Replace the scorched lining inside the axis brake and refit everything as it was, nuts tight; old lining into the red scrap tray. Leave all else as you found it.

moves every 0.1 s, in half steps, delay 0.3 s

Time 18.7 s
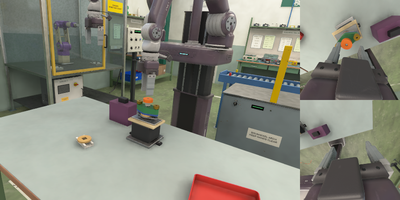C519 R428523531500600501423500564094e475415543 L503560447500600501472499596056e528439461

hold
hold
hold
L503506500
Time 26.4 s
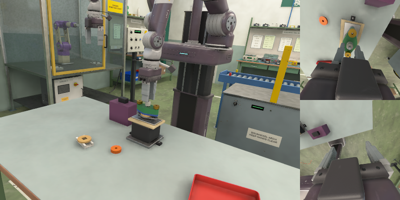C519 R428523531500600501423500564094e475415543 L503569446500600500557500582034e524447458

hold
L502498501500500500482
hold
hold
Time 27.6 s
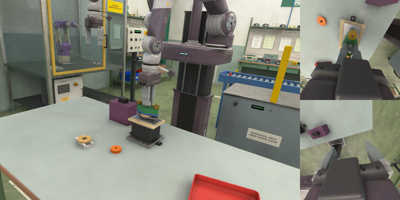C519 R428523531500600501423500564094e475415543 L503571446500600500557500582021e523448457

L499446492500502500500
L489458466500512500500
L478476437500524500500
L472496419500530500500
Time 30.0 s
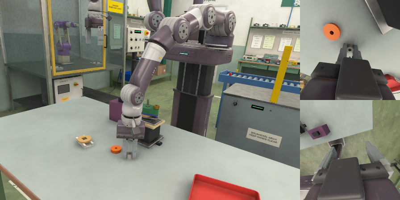C519 R428523531500600501423500564094e475415543 L489610410500600499600500505021e522498439

hold
hold
hold
L503490500
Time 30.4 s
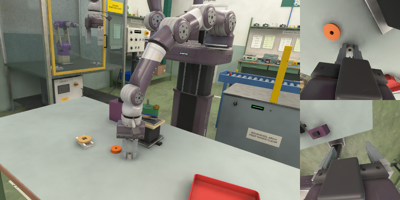C519 R428523531500600501423500564094e475415543 L489611410500600500600500505034e522499439

L503480500
L502462501500504500500
L503442502500512500500
L503422502500520500500
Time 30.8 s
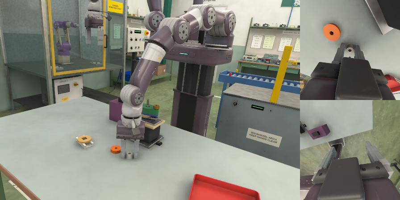C519 R428523531500600501423500564094e475415543 L489610410500600499600500505034e521497439

L503408502501526498500
L508402506501530498500
L513402513501532498500
L521406524501534498503
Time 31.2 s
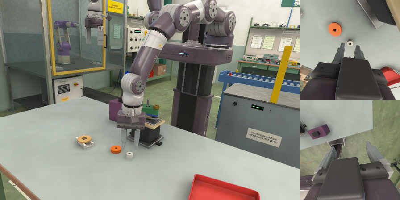C519 R428523531500600501423500564094e475415543 L489596410500600499600500494034e521480439

L527412537501534498500
L537420547501534498500
L545430556501534498500
L550448562501532498500
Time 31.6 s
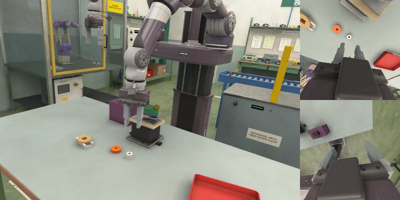C519 R428523531500600501423500564094e475415543 L492576414500600499595500470037e525460443

L553466569501532498500
L554482570503532500500
L551498565503528500500
L542504551501522498500
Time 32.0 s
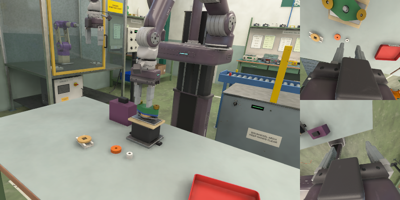C519 R428523531500600501423500564094e475415543 L502562426500600499585500447037e530444450

L528504535501514498500
L515502520
L508500509501502498500
hold
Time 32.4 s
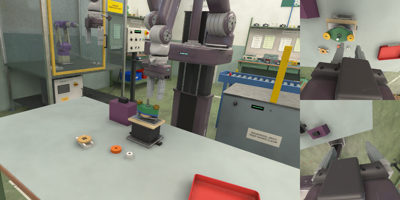C519 R428523531500600501423500564094e475415543 L511562438500600499573500432037e532440455

hold
L503500500
hold
hold
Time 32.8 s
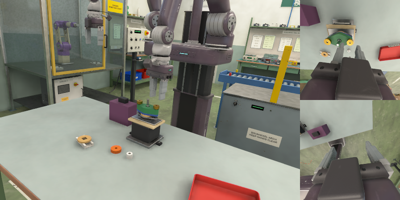C519 R428523531500600501423500564094e475415543 L512562440500600500572500431037e532439455

hold
L502508501
L502518501
L503532500
L503538500499500502500
L503534500
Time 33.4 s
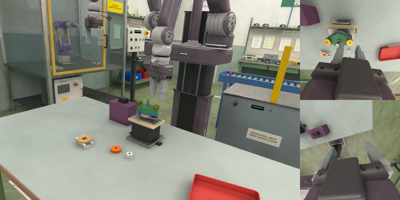C519 R428523531500600501423500564094e475415543 L512564440500600500572500431037e531441454

L504524501
hold
L502502501
hold
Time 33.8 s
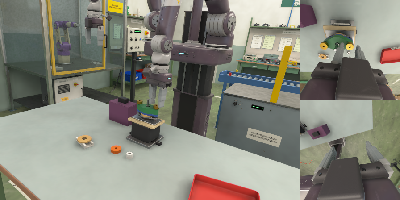C519 R428523531500600501423500564094e475415543 L512571440500600500572500431037e529447452

L502498501500500500476
hold
hold
hold
